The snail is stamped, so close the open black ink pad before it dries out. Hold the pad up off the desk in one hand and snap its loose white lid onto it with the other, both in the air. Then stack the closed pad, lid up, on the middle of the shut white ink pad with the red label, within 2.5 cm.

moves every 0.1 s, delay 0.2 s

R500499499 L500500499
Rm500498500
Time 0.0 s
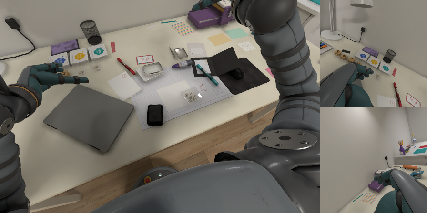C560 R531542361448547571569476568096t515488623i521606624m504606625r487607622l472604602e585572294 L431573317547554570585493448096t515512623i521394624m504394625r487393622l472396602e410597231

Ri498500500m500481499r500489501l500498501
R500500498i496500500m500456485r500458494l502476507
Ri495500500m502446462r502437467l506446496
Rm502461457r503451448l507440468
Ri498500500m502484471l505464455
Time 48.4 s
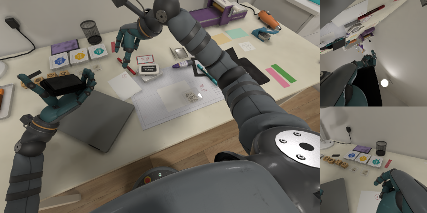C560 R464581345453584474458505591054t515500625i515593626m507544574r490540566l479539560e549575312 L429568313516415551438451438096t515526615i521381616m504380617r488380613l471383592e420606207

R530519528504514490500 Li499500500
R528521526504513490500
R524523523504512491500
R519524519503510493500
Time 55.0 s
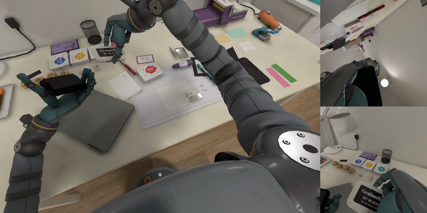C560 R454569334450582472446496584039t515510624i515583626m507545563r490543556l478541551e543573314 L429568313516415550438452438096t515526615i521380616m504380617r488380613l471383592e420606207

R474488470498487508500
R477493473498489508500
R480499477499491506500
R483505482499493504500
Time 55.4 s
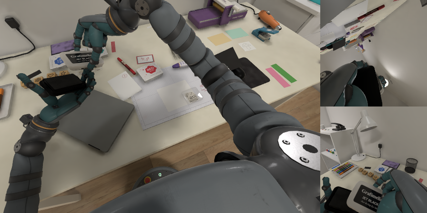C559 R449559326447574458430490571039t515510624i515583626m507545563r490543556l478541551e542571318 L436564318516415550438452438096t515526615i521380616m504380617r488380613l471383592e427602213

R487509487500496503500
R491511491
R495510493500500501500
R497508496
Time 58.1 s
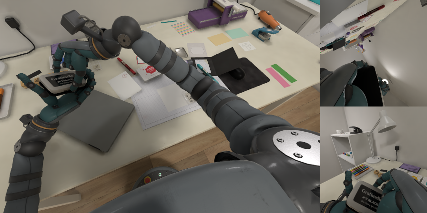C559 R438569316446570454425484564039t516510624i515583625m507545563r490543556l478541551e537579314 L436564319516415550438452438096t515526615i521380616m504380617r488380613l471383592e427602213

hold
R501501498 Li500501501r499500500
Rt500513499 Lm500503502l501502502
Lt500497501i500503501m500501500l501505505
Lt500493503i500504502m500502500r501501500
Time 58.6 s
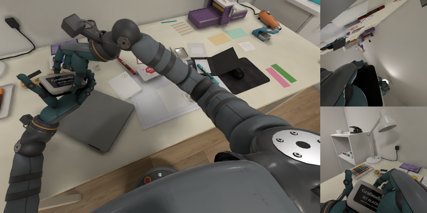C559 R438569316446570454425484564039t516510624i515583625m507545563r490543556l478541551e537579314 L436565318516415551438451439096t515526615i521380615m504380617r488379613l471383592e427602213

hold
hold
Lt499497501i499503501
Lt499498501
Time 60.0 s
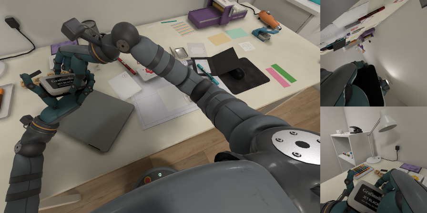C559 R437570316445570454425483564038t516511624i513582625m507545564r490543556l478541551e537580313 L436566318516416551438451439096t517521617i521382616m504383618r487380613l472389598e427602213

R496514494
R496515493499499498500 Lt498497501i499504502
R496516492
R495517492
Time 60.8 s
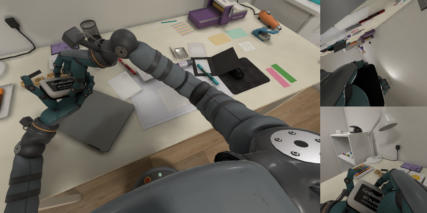C559 R435573315444569454425482564038t516510624i514581625m507545563r490543556l478541551e536582312 L435567318517416552439450439096t518521617i523380615m504383618r487380613l472389598e427602212

R500500500 Lt499497502l500501500
L502498500m500501501
hold
Rt502539491i505463491 Lt499498501i500502501
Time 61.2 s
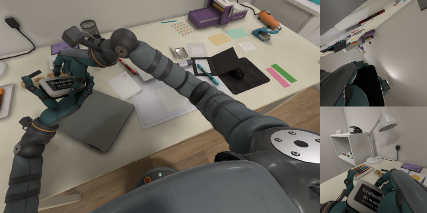C559 R436573315444569454426482564038t516510624i514581625m507545563r490543556l478541551e536581312 L434568318517416552439450439096t516520618i522383617m504383618r487380613l472390598e427602212

R502500499t501532494i504469494 Lt499500500i500501500m500499499
R503498500t501528496i504474496 Lt500501499i500499499r500499499l500499500
R504495501t500524497i504476497 Lt500502499i500498499m500497498r500498499l500498499
R506491502t500522497i503479497 Lt501502499i499498499
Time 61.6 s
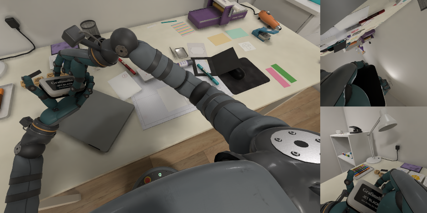C559 R436572316444569454426483564038t516510624i514582625m507545563r490543556l478541551e537581312 L435567318517416552439450439096t515520618i522383616m504383618r487380613l472390598e427602212

R508487503t500516498i502484498m500500499l501501500 Lt500502499r500501500
R509484504i501484498 Lt499503498m500499499r500501501l500495496
R510482505t501516499 Lt499504498l500494495
R510483505 Lt500503498m500499499
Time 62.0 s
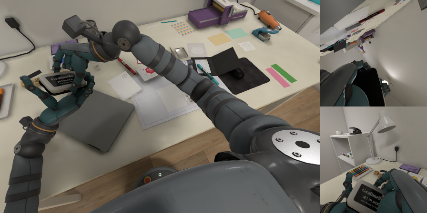C559 R438569317444570454426483564039t516510624i515582625m507545562r490543556l478542551e537580314 L435567318517416552439450439096t515522617i521381615m504381617r487380612l472388597e427602212

R508488503 Lm500499500
R505492502 Lt500501499r500499500
hold
hold
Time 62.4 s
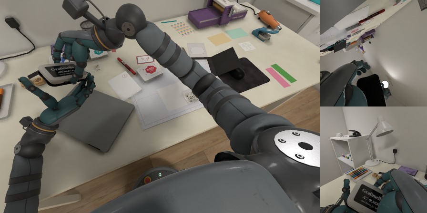C559 R441563319444570454425483564039t516509624i515582625m507545562r490543556l478542551e538576316 L435567318517416552439450439096t515525615i521381615m504380616r487380613l472383592e427602212

R504502502
R506503505501501499500t502517499m500500501 L501500499
R505502504 L499500495
L495499490
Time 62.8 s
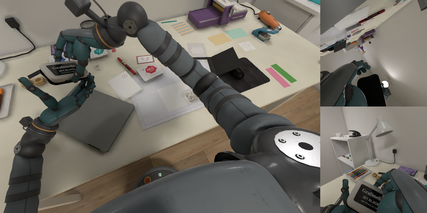C559 R442563320445570455426483564039t516509624i515582625m507545562r490543556l478542551e539576316 L435567318517416552439450439096t515526615i521381615m504380617r487379613l472383592e427602212

L490499483e504501490
R502500500 L486499476e506501485
R508504507501501498500 L482499468e505497479
R515510515502502496500 L478499463e508497477
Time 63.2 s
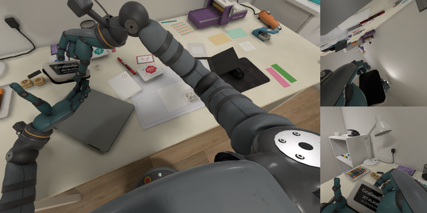C559 R443563321445570455426483565039t517509625i515582625m507545563r490543556l478542551e540576316 L431567312517416552439450439096t515526615i521381615m504380617r487379613l472383592e428602209

R521515521503502494500 L476499461e509498479
R526518526503503493500 L477500461e511500483
R529520529504504492500 L480500466e509499487
R530522531504504492500 L484499473
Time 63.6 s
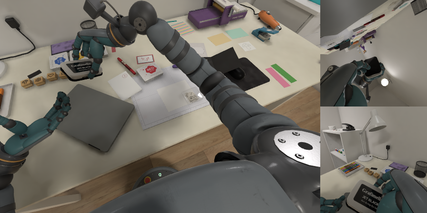C559 R450568329449576459427486566039t517509625i515582625m507545563r490543556l478542551e544575317 L421567296517417552439449439096t515526615i521381615m504380617r487379613l472383592e431601198

R530522532504503492500 L488499481
R530522532504503491500 L493500488e503502500
R530522532504504491500
R530521532505504491500 L500499498
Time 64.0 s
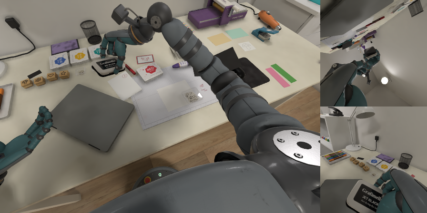C559 R463579343457584467429491570039t517509625i515582625m507545563r490543556l478542551e553575317 L414567286517416552439450439096t515526615i521381615m504380617r487379613l472383592e433599193

R530522532505504491500
R530522532504504492500
R528522530504504492500
R527523528504504492500
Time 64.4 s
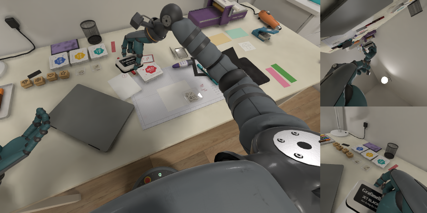C559 R476589358467591475432496573039t517509625i515582625m507545563r490543556l478542551e558573317 L413567285517416552439450439096t515526615i521381615m504380617r487379613l472383592e434600193

R523524524504503494500
R518524519503502495500
R513523513502502496500
R508521508502502498500
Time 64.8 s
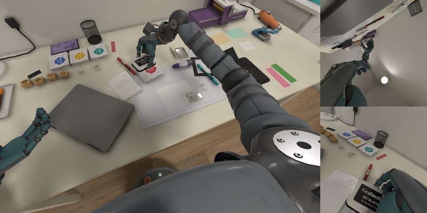C560 R480604365476595481435499576039t517509625i515582625m507545563r490543556l478542551e553577311 L406571279516416552439450439096t515526615i521381615m504380617r487379613l472383592e427603187

R504519503501501499500t502517498
R502515501
R501511499
R500507499
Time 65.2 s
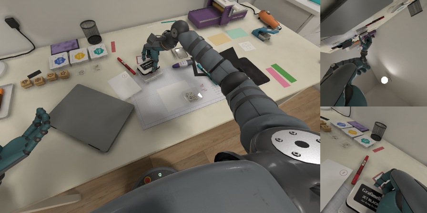C560 R483613369478596483437500578039t517509625i515582625m507545563r490543556l478542551e553579310 L406571279516416552439450439096t515526615i521381615m504380617r487379613l472383592e427603187

R500504499
R501502499t500513499i501488499
Rt500504500i500496500
Rt500499500i500501500
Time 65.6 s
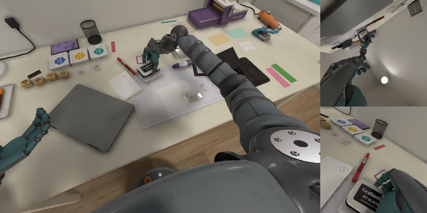C560 R483616369478596483437500578039t518509624i514582625m507545563r490543556l478542551e553580309 L406571279516416552439450439096t515526615i521381615m504380617r487379613l472383592e427603187

R500499499t500499500i500501500
Rt500498500i500501500
Rt500498500i500502500
Rt500495500i501506500m500499502r500499501l500499501
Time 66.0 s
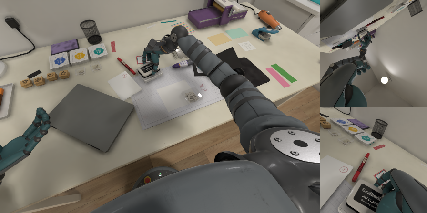C560 R483616369478596483437499578042t518508624i514584625m507545563r490543556l478542551e553580309 L406571279516416552439450439096t515526615i521381615m504380617r487379613l472383592e427603187

Rt499492500i501509500m500499505r500499502l501497503
Rt498494500m500498507r500498506l501498505
Rt498497500m500499507r500499504l500499503
Rt498500500m500500506r500497504l500501504
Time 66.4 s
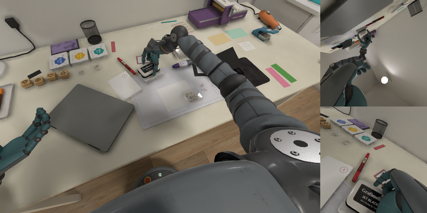C560 R483616369478596483437499578052t517501625i515592625m507544566r490542558l479540553e553580309 L406571279516416552439450439096t515526615i521381615m504380617r487379613l472383592e427603187

Rr500498504l500500503
hold
Rl500500502
Rr500501501l500500501
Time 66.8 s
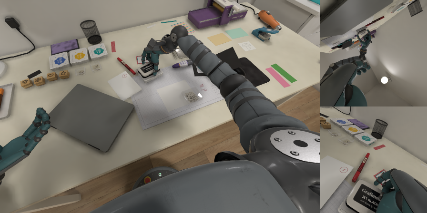C560 R483616369478596483437499578054t515500625i515594625m507543574r490539564l478540557e553580309 L406571279516416552439450439096t515526615i521381615m504380617r487379613l472383592e427603187

Rr500501501
Rr500501501
Rl501499501
L500500500
hold
L501500499
hold
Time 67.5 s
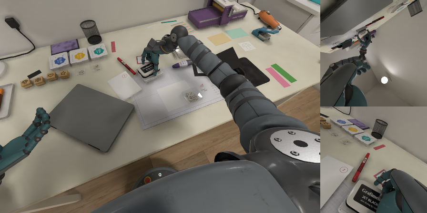C560 R483616369478596483437499578054t515500625i515594625m507543574r490540566l479539560e553580309 L406571279516416552439450439096t515526615i521381615m504380617r487379613l472383592e427604187

hold
R502496500
R502491500
R503484501
R504478502
R505470502
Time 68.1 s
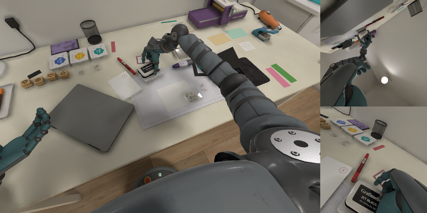C560 R483615369478596483437499578054t515500625i515594625m507543574r490540566l479539560e553580309 L406571279516416552439450439096t515526615i521381615m504380617r487379613l472383592e427604187

R506463502
R506457503
R506455504
R505459503
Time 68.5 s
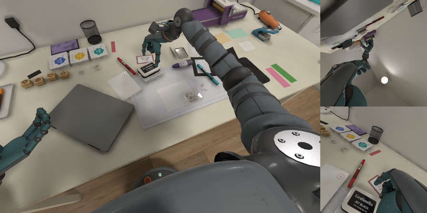C560 R485602370478596483437499578054t515500625i515594625m507543574r490540566l479539560e553574312 L406571279516416552439450439096t515526615i521381615m504380617r487379613l472383592e427604187

R504465502
R504475501e497484505
R503484500e499488503
R502492500
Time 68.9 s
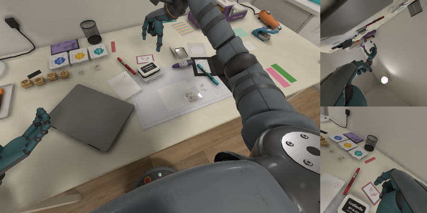C560 R487584372478596483437499578054t515500625i515594625m507543574r490540566l479539560e552566315 L406571279516416552439450439096t515526615i521381615m504380617r487379613l472383592e427604187

hold
hold
hold
hold
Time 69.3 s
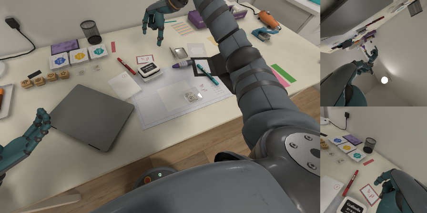C560 R488580373478596483437500578054t515500625i515594625m507543574r490540566l479539560e552563316 L406571279516416552439450439096t515526615i521381615m504380617r487379613l472383592e427604187

R500500499
hold
R500500499
hold
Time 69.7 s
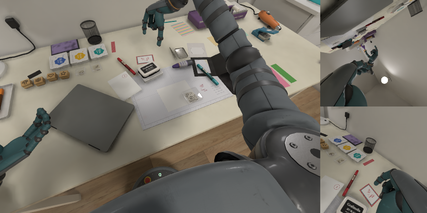C560 R488580372478596483437499578054t515500625i515594625m507543574r490540566l479539560e552563316 L406571279516416552439450439096t515526615i521381615m504380617r487379613l472383592e427604187

hold
hold
hold
hold
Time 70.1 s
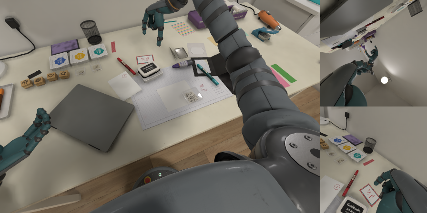C560 R488580372478596483437499578054t515500625i515594625m507543574r490540566l479539560e551563316 L406571279516416552439450439096t515526615i521381615m504380617r487379613l472383592e427604187

done
